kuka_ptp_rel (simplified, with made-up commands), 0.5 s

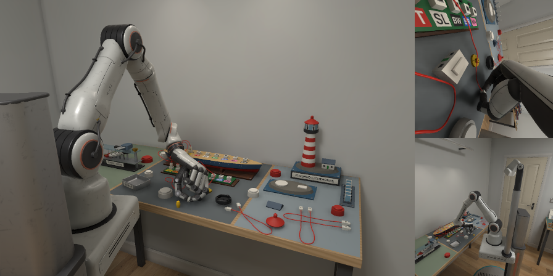R joints 15 36 114 161 -83 -52, 361 -226 4, -59 11 -80, -20 -98 0, 0, tips 25 53 155, 26 80 156, 9 62 94, -14 59 84, -31 57 76. Torso joints 554. Base. Camera -574 -410 534, 95 11 -29, 11 -99 -2

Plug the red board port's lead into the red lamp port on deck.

PTP_REL {A1 0.04, A2 0.09, A3 0.03, A4 -0.11, A5 0.13, A6 0.02}
SET_index({index_x 0.8, index_y -1.1, index_z -0.5})
SET_middle({middle_x 0.0, middle_y 0.8, middle_z -2.0})
SET_ring({ring_x -0.9, ring_y 0.5, ring_z -1.9})
SET_little({little_x -0.2, little_y 0.5, little_z -1.2})
